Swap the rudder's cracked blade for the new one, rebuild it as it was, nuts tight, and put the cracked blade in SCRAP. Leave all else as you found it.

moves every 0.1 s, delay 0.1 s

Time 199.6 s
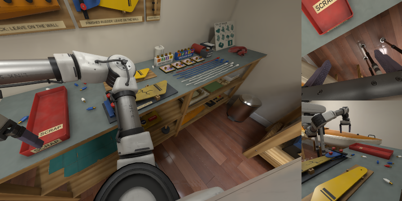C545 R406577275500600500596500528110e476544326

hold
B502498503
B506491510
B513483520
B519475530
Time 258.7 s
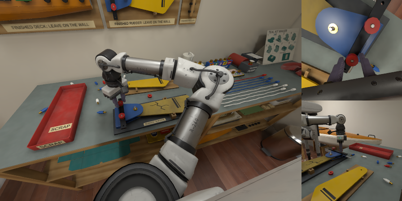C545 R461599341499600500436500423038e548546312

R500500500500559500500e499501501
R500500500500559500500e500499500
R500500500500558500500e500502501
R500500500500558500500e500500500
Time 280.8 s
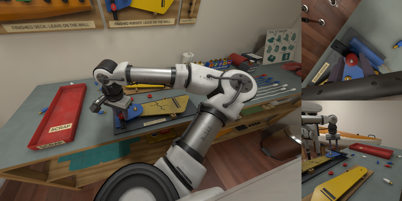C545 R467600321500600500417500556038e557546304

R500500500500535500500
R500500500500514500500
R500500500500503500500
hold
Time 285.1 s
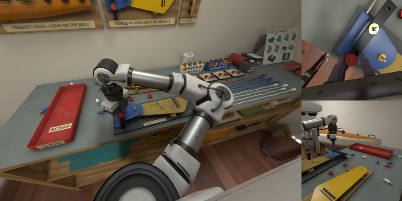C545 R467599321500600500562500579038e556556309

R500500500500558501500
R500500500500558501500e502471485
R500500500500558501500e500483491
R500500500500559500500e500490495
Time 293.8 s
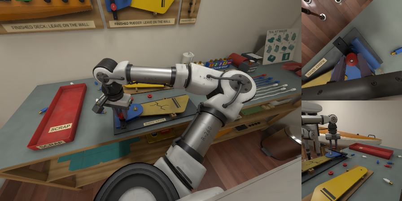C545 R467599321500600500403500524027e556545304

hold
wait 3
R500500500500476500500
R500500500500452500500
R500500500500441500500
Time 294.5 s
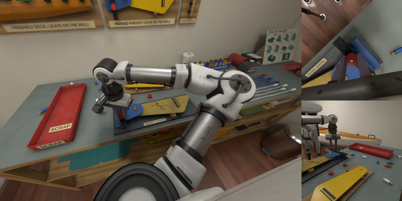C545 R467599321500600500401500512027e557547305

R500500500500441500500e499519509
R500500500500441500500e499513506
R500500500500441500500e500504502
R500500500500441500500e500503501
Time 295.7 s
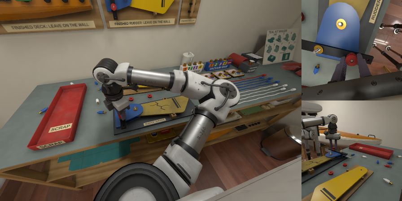C545 R467599321500600500576500435027e556555309

R500500500500440500500e500505502
R500500500500440500500e501501500
R500500500500441500500e501501500
R500500500500441500500e501499499
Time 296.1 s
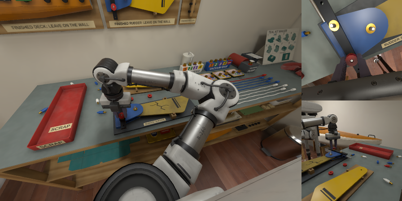C545 R467599321500600500599500515027e556556309

R500500500500441500500
R500500500500441500500e497521509
R500500500500444500511
R500500500500463500500
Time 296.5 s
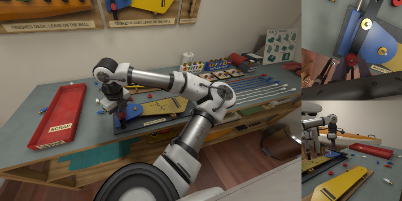C545 R467599321500600500554500584027e555560311

R500500500500485500500
hold
hold
hold
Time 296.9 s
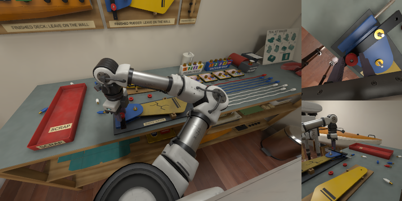C545 R467599321500600500523500597038e554564313

hold
R500500500500524500500
R500500500500547500500e505476490
R500500500500558500500
R500500500500559501500
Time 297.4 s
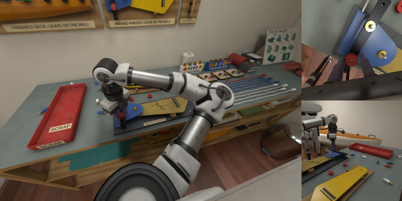C545 R467599321500600500562500579038e555560311

R500500500500559501500
R500500500500559500500e502470486
R500500500500559500500e500476489
R500499500500560501500e500487493
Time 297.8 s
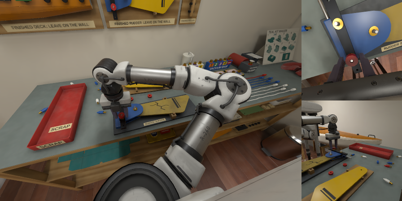C545 R467599321500600500600500505038e556548306

R500500500500559501500e501500499
R500500500500559500500e500502501
R500500500499559500500e500502501
R500500500500559500500e499501501
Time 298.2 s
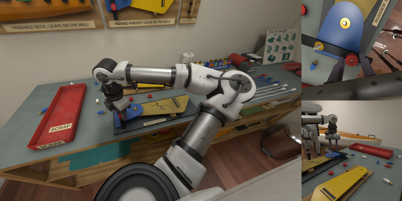C545 R467599321500600500561500421038e556545304

R500500500500559500500e500496498
R500500500500559500500e500498499
R500500500500560501500e501502500
R500500500500560501500e501502500
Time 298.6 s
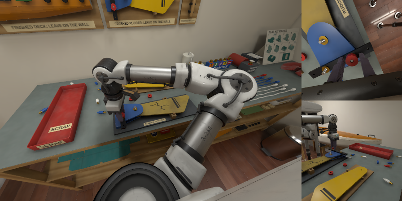C545 R467599321500600500480500402038e557545304

R500500500500559500500e500501501
R500500500500559500500e500500500
R500500500500559500500e500502501
R500500500500559500500e500502501
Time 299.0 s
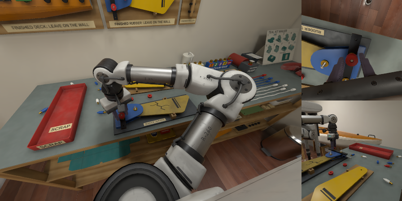C545 R467599321500600500413500450038e557546304

R500500500500559500500e499497499
R500500500500556500462e500500500
R500500500500536500500e500504502
R500500500500515500500
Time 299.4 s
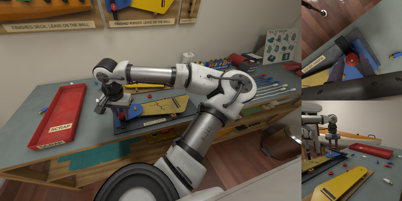C545 R467599321500600500402500518037e557545304

R500500500
hold
hold
hold
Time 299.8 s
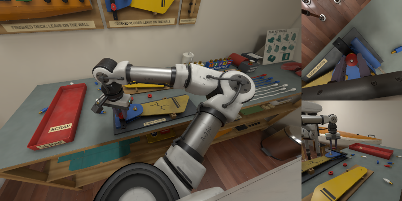C545 R467599321500600500403500524027e556546304

hold
R500500500500476500500
R500500500500453500500
R500500500500442500500
R500500500500442500500e499516507
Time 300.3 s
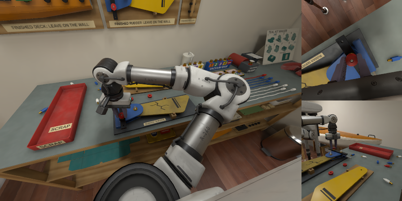C545 R467599321500600500400500491027e556550307

R500500500500442500500e499511505
R500500500500441500500e500502501
R500500500500441500500e500503501
R500500500500441500500e500498499
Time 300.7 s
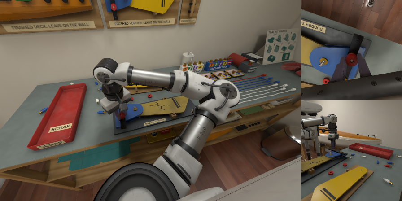C545 R467599321500600500449500414027e556556309

R500500500500441500500e499499500
R500500500500442500500e501500500
R500500500500442500500e500498499
R500500500500441500500e500500500
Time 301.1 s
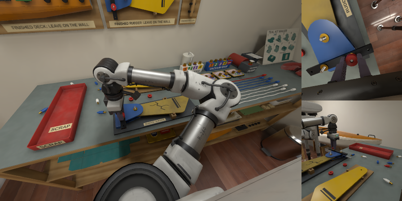C545 R467599321500600500520500402027e556556309

R500500500501441500500e500498499
R500500500500441500500e500504502
R500500500500441500500e500500500
R500500500500441500500e500502501
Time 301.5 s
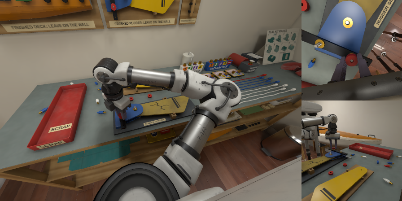C545 R467599321500600500592500460027e556556309

R500500500500442500500e500500500
R500500500500442500500e500498499
R500500500500441500500e500500500
R500500500500441500500
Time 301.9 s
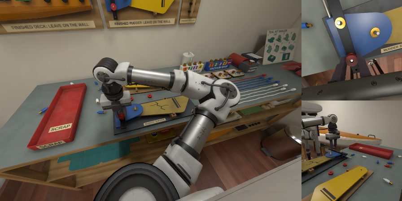C545 R467599321500600500595500532027e556555309

R500500500500441500500
R500499500500445500500
R500498500501465500500e497511505
R500497500501486500500
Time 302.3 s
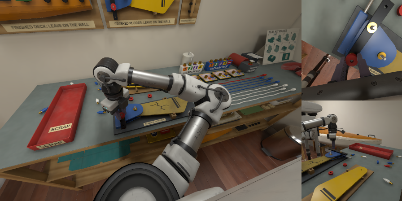C545 R467598321500600500534500594027e554564313

hold
R500499500
hold
hold
R500492500
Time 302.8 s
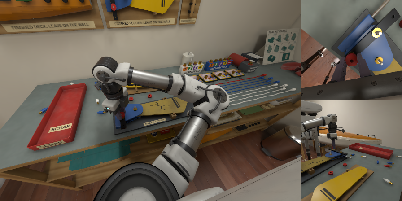C545 R467598321500600500529500596027e554563313

R501484502499502500500
R505484513499510500500e504476490
R509490526500519500500e509473485
R514495540501526500500e507482488
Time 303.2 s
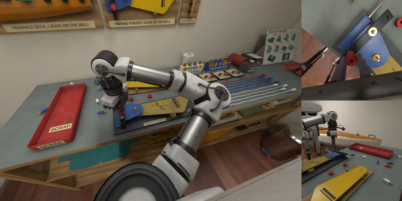C545 R469592325500600499538500593027e556555309

R517498548500529500500e504492494
R518500552500531500500e501494497
R518500552501531500500
R518500551501530500500
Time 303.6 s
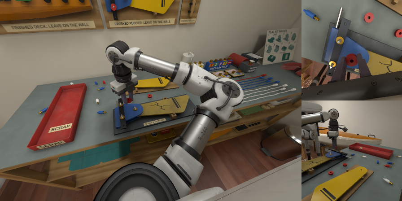C545 R474592342500600499568501573027e556553308

R518502551501530500500
R517511548500531500500
R515522543500532500500
R509536529501527500500
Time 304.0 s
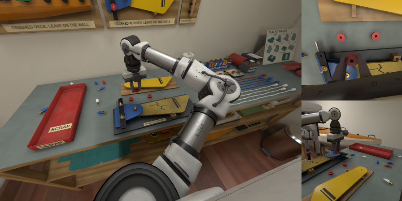C545 R483594365499600499595501531027e553553311

R504546515501521499500
R501546505501516500500
R500538501500511500500
R500525500500506500500
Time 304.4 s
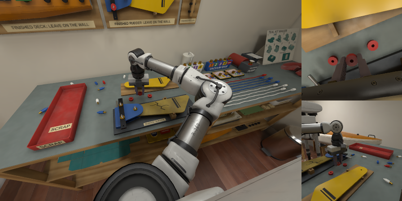C545 R485610371500600500600500504027e554559312

R500514500500502500517
R500505500
hold
hold
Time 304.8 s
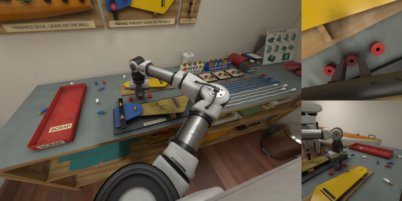C545 R485617371500600500600500499027e554562312

hold
hold
hold
hold
R500493500
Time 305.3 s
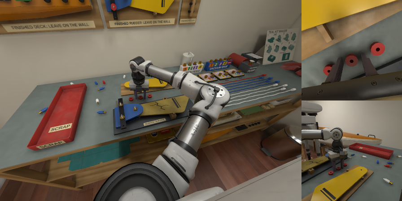C545 R485617371500600500600500499044e554562312

R500484500500501500540
R500473499500509500540
R499466499500518500540
R498459495500529500540
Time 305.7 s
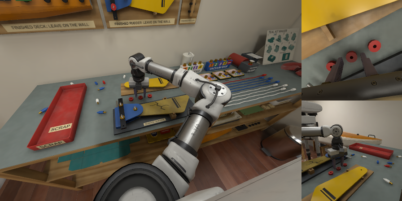C545 R485609371500600500600500490044e554557312

R496455488500536500540
R493463473500539500540
R490477460500540500540e506470480
R487490452499538500500e510483482
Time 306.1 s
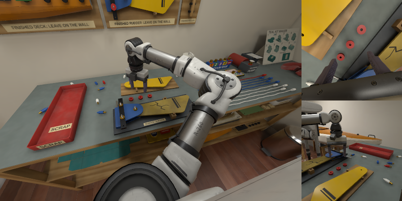C545 R483594365500600500586500449084e553547308

R487497449499535500500e511494486
R486503449499533501500e512504490
R487507452500531501500e509505493
R490516464500523500500e507506496
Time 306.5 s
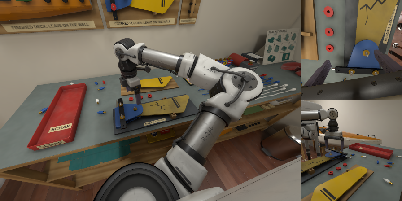C545 R478592345500600500549500413110e557543302

R495521479499513500500e504505499
R498516492499506500500
R499506498
hold
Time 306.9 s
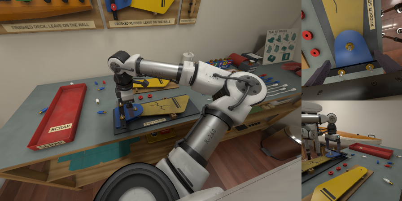C545 R475599334500600500527500404110e559545301

hold
R500508500
R500516500500499501500
R500517500
